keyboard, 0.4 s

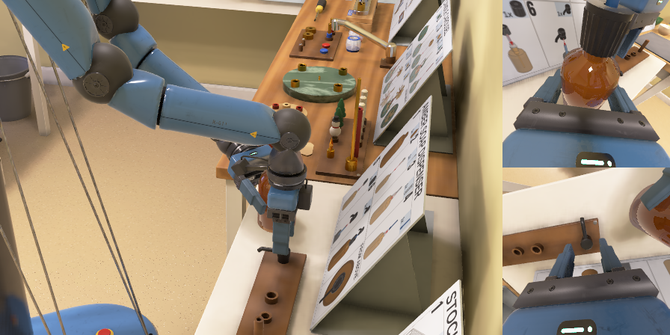R 69 770 1054, 0 100 0, 21 0 98, 48. L 65 769 1185, 53 34 -78, -83 0 -56, 80. Base. Camera 831, 1 51 86, 100 -1 0

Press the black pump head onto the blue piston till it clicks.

R> d1 f11 L> x10
